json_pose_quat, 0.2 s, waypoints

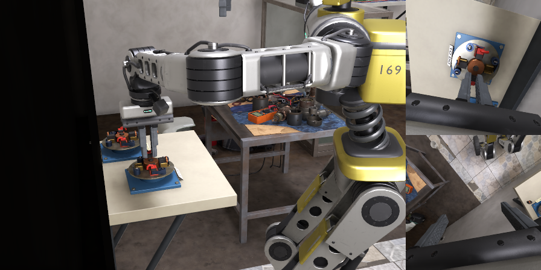R 345 -313 306, 0 0 -100, 0 100 0, 110. L 455 202 62, 0 0 -100, 91 42 0, 11. Base. Camera 168 1118 511, 16 -90 -40, -99 -17 -1
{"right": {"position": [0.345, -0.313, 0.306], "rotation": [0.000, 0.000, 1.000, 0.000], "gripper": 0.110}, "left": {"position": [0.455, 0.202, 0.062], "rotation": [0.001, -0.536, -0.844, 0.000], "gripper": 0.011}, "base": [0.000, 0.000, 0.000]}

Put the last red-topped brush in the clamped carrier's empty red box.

{"right": {"position": [0.344, -0.314, 0.306]}, "left": {"position": [0.455, 0.201, 0.061], "gripper": 0.021}, "base": [0.000, 0.000, -0.001]}
